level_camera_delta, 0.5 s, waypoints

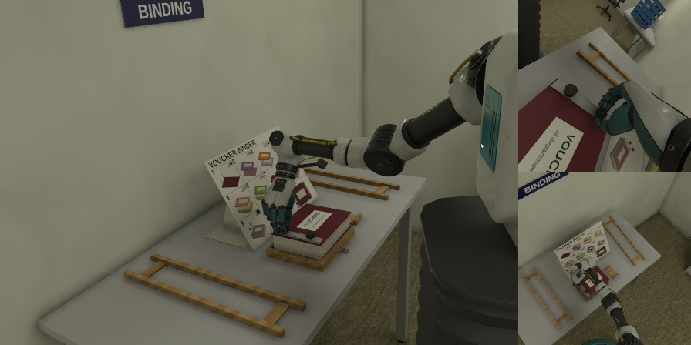R 18 601 1121, 0 100 0, -49 0 -87, 21, tips 15 30 125, 24 66 126, 7 65 126, -10 40 66, -21 39 60. Base. Camera 696, -3 36 93, 100 9 0

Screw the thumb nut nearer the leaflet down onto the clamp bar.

R501499500500498499483t501514496i499492498m500493497r500500495l501501495 B500500500
